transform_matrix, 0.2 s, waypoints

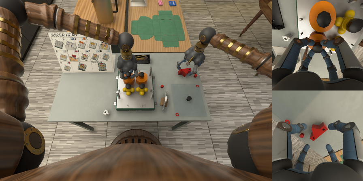R 660 -389 90, 0 0 -100, 99 11 0, 104, tips 0 -62 179, 61 0 179, 0 62 179, -62 0 179. L 564 52 136, 0 0 -100, -57 -82 0, 35, tips 0 28 178, 28 0 179, 0 -27 179, -27 1 180. Base. Head 0 64. Camera 100 -2 840, 43 0 -90, 0 -100 0
right matrix: -0.105 0.994 -0.001 0.660 0.994 0.105 0.001 -0.389 0.001 -0.001 -1.000 0.090; gripper: 0.104; thumb: 0.000 -0.062 0.179; index: 0.061 0.000 0.179; middle: 0.000 0.062 0.179; ring: -0.062 0.000 0.179
left matrix: 0.820 -0.572 0.000 0.564 -0.572 -0.820 0.005 0.052 -0.003 -0.004 -1.000 0.136; gripper: 0.035; thumb: 0.000 0.028 0.178; index: 0.028 0.000 0.179; middle: 0.000 -0.027 0.179; ring: -0.027 0.001 0.180
base: 0.000 0.000 0.000
head: 0.001 1.116

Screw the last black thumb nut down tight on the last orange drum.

right matrix: -0.089 0.996 -0.002 0.660 0.996 0.089 0.002 -0.389 0.002 -0.002 -1.000 0.090; thumb: 0.000 -0.061 0.179
left matrix: 0.433 -0.901 0.006 0.564 -0.901 -0.433 0.003 0.052 0.000 -0.007 -1.000 0.136; gripper: 0.018; thumb: 0.000 0.022 0.177; index: 0.019 0.000 0.176; middle: 0.000 -0.018 0.175; ring: -0.016 0.000 0.175
